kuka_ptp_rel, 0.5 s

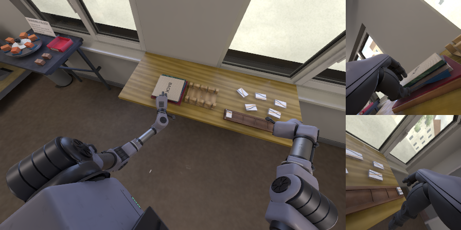R joints 70 3 8 137 33 -136, 806 -288 150, 24 -27 -93, 88 -34 32, 96, tips 15 -12 123, 26 105 124, 5 106 125, -16 106 122, -40 102 103. L joints -4 9 75 -95 -44 108, 512 419 67, 50 56 -66, -51 -42 -75, 28, tips 15 -25 125, 22 -68 125, 5 -68 125, -11 -40 66, -27 -38 59. Torso joints 526. Base. Camera 204 42 797, 31 29 -91, 68 -73 0

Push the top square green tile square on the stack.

R: PTP_REL {A1 -0.51, A2 0.01, A3 1.08, A4 0.62, A5 0.38, A6 -0.68}
L: PTP_REL {A1 3.26, A2 1.03, A3 -2.35, A4 1.68, A5 0.81, A6 -1.16}
L: GRIP(27.8)
